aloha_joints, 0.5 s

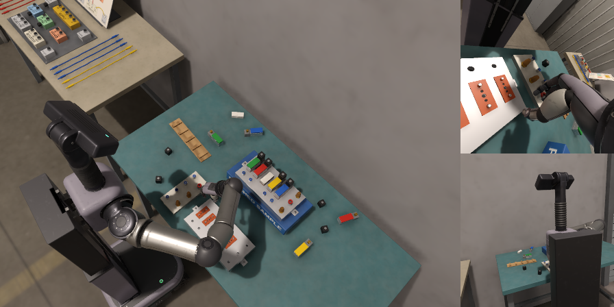R joints 106 61 59 105 -48 -67 -90, 397 -150 933, 0 -1 -100, -46 89 0, 20, tips 12 16 105, 13 61 105, 6 36 62, -8 34 55. Torso joints 798. Base. Camera 66 -663 2323, 33 39 -86, 81 -59 4
[1.843, 1.062, 1.038, 1.835, -0.835, -1.174, -1.562, 0.25, 0.012, 0.016, 0.105, 0.013, 0.061, 0.105, 0.006, 0.036, 0.062, -0.008, 0.034, 0.055, 0.798, 0.000, 0.000, 0.000]

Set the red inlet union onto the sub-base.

[1.756, 0.739, 1.077, 1.725, -0.777, -1.107, -1.599, 0.22, 0.012, 0.018, 0.105, 0.013, 0.061, 0.105, 0.006, 0.036, 0.063, -0.008, 0.034, 0.056, 0.798, 0.000, 0.000, 0.000]
